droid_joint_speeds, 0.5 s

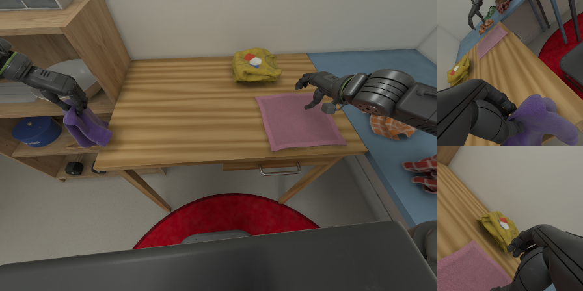R joints 76 88 -81 129 46 -40 50, 498 -303 911, 34 7 -94, 92 18 35, 55, tips 13 5 104, 17 73 105, 4 73 105, -10 73 102, -23 74 92. L joints 122 65 -126 84 -45 75 103, 494 350 924, -1 9 -100, -8 99 9, 3, tips 16 -31 105, 19 -47 106, 3 -46 105, -10 -41 101, -23 -42 92. Torso joints 604. Base. Head -6 57. Camera 122 -7 1264, 54 -5 -84, -10 -100 0

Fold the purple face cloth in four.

[0.00, 0.00, 0.00, 0.00, 0.01, 0.00, -0.01, 0.32, 0.000, 0.000, 0.000, 0.000, 0.000, 0.000, 0.000, 0.000, 0.000, 0.000, 0.000, 0.000, 0.000, 0.000, 0.000, 0.05, 0.06, -0.11, -0.16, 0.01, 0.09, -0.17, 1.00, 0.000, 0.000, 0.000, 0.000, 0.000, 0.000, 0.000, 0.000, 0.000, 0.000, 0.000, 0.000, 0.000, 0.000, 0.000, -0.002, 0.000, 0.000, 0.000, 0.00, 0.00]
